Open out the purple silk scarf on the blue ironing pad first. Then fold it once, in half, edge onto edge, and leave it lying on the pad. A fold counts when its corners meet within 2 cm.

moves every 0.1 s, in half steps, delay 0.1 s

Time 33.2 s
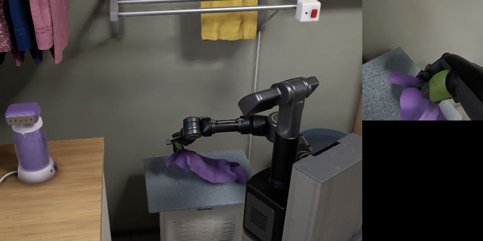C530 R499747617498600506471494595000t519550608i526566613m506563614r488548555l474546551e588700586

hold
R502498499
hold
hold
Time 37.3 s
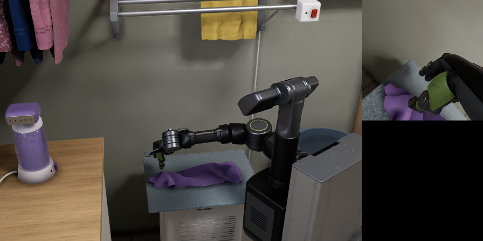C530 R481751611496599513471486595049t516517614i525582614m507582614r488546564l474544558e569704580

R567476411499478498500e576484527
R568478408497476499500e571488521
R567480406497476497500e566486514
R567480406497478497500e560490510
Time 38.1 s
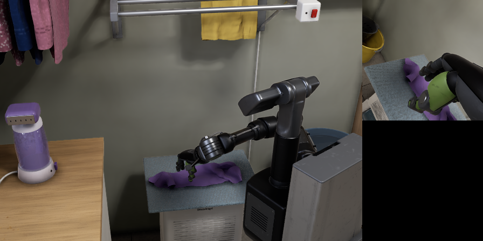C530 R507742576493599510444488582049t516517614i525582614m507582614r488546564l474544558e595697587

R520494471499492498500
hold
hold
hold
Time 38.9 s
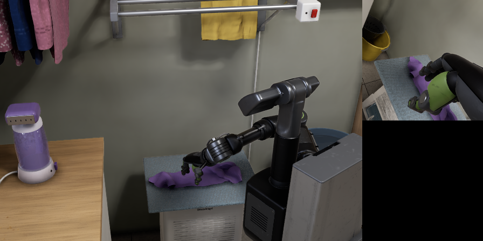C530 R511741571494599509440489579049t516517614i525582614m507582614r488546564l474544558e598696586

hold
hold
R513502520500494500500e534514502
R527504545501486502500e572520500
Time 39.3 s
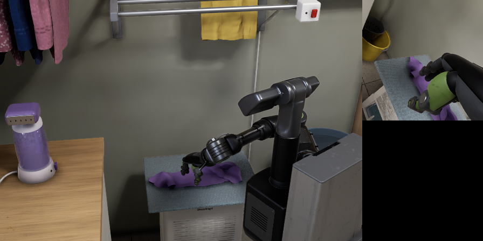C530 R510742571494599509439489579049t516517614i525582614m507582614r488546564l474544558e598696586

R543508571499480503500e604528493
R550510581501476502500
R555512587501474502500
R555512589501472502500
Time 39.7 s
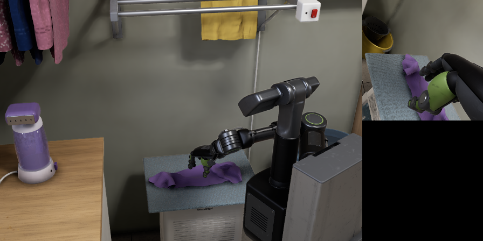C530 R517743584492599508430489571049t516517614i525582614m507582614r488546564l474544558e615701585

R560510585501472502500
R566512582503470501500
R571510575503470503500
R578512570502472504500
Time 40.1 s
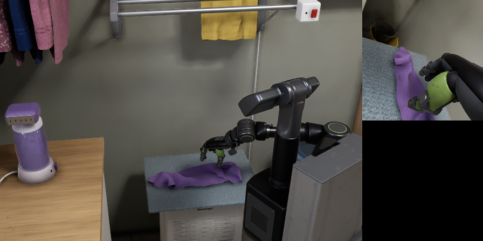C530 R531746604489599507416487553049t516517614i525582614m507582614r488546564l474544558e634705577

R585512563501474502500
R588512555503474501500
R592512549503474501500
R594512543501474502500
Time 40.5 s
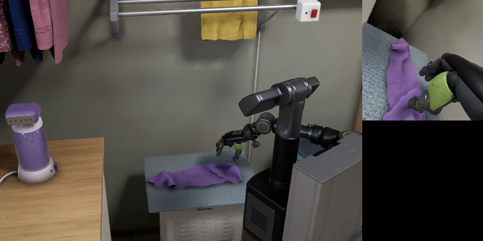C530 R546748615486599505409485539049t516517614i525582614m507582614r488546564l474544558e645709568

R597512540500474500500
R597512535502476499500
R592510533503476501500
R583508533501478502500
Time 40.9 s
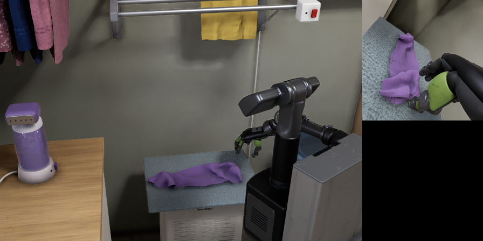C530 R569751624484599503404484521049t516517614i525582614m507582614r488546564l474544558e650711562

R568508529500482500500
R550506519500486500500
R526502508502492499500
R510500502
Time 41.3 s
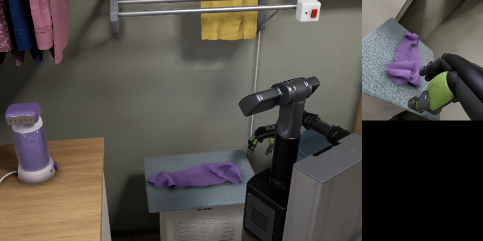C530 R581753629482598501402482510049t516517614i525582614m507582614r488546564l474544558e650711562

hold
hold
hold
R476510495500496496500t500497500i500503500m500503501
R451520494500490491500m500503501
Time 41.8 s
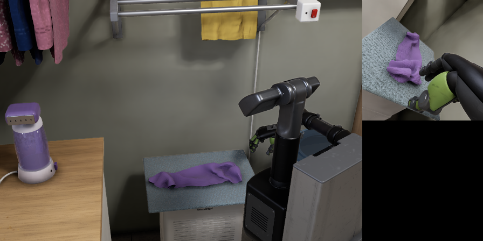C530 R582753630483598501402483509049t516517614i525582614m507583614r488546564l474544558e650711562

R427532493499486487500m500502500
R417540491501484487500
R419550490501484487500
R430558490501486488500
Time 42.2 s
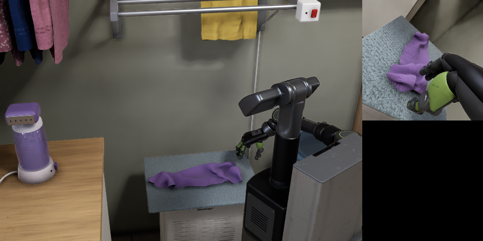C530 R568760628491600500400491499053t516515614i525584614m507585614r488546564l474544558e643709570

R453564493501490493500
R480564496
R497554499
R502540499
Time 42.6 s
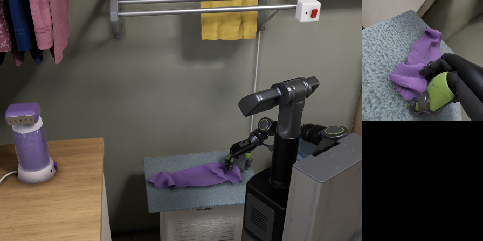C530 R560773627496600499400496493054t516515614i525584614m507585614r488546564l474544558e635708576

R500522500
Re499508498
hold
hold
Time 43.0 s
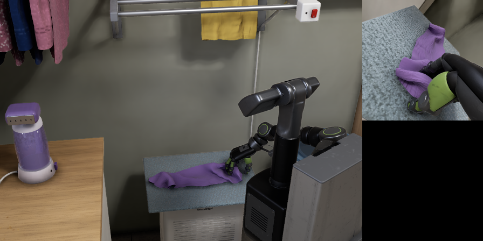C530 R560778627495600500400495493054t516515614i525584614m507585614r488546564l474544558e634710577

R499496498
Rt500506500i500495501m500495500
hold
Rt500506500m500495500
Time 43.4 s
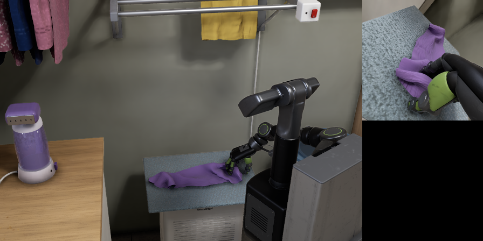C530 R560778627495600500400495493049t516517614i525581614m507583614r488546564l474544558e634710577

Rt500505500i500498500m500495500
Rt500505500m500495500
Rt500505500i500499500m500495500
Rt500505500i500499500m500495500
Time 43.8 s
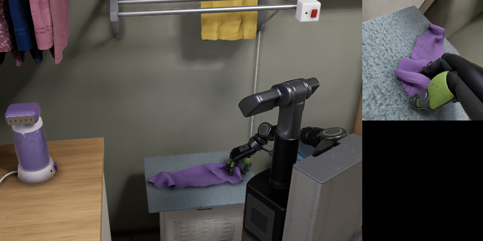C530 R560777627495600500400495493038t516523614i525579614m507577614r488546564l474544558e634710577

Rt500505500m500495500
Rt500506500m500494500
Rt500506500i500504500m500494500
Rt500506500m500494500
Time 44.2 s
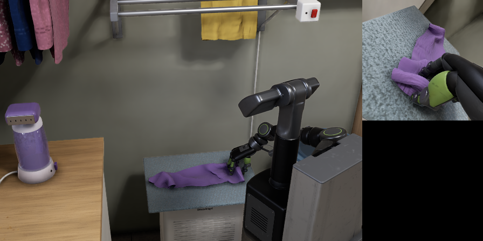C530 R560777627495600500400495493029t516529614i525578614m507571615r488546564l474544558e634710577

Rt500506500m500494500
Rt500506499m500494499
Rt500507499m500493499
Rt500508499m500493499
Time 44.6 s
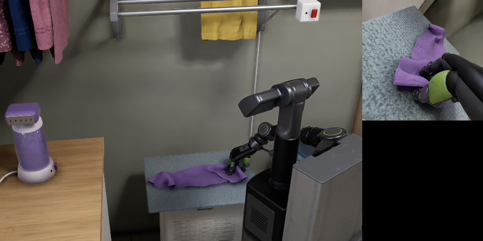C530 R560777627495600500400495493023t516535614i525582614m507566615r488546564l474544558e634710577

Rm500494500
Rt500506500m500493499
Rt500506499m500497499
Rt500507499
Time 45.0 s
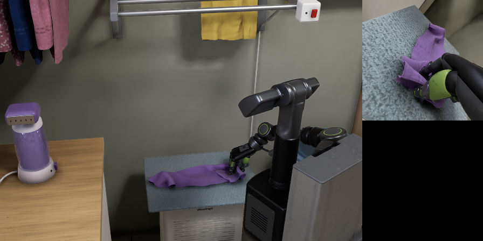C530 R560777627495600500400495493018t516538614i525582614m507563616r488546564l474544558e634710577

Rt500510498
hold
Rt500505499m499496499
Rt502518493i500492500m499489495r500500499l500500499
